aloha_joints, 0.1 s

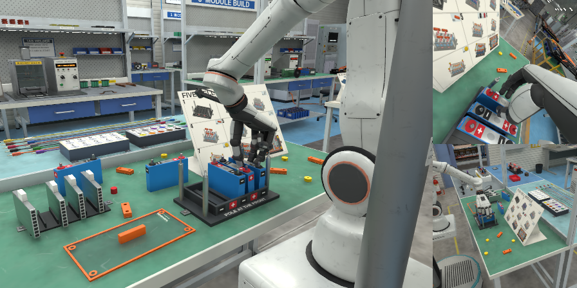R joints -4 0 127 -61 71 93, 478 -94 98, -1 4 -100, 8 -100 -4, 32, tips 21 39 176, 33 92 178, 8 92 177, -14 57 86, -31 58 77. Torso joints 496. Base. Camera -211 521 438, 77 -56 -30, -58 -81 1
[-0.070, -0.003, 2.218, -1.059, 1.245, 1.617, 0.23, 0.021, 0.039, 0.176, 0.033, 0.092, 0.178, 0.008, 0.092, 0.177, -0.014, 0.057, 0.086, -0.031, 0.058, 0.077, 0.496, 0.000, 0.000, 0.000]

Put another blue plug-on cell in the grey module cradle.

[-0.085, -0.037, 2.181, -1.058, 1.306, 1.540, 0.29, 0.022, 0.034, 0.176, 0.034, 0.097, 0.178, 0.009, 0.098, 0.177, -0.014, 0.057, 0.089, -0.031, 0.056, 0.082, 0.496, 0.000, 0.000, 0.000]
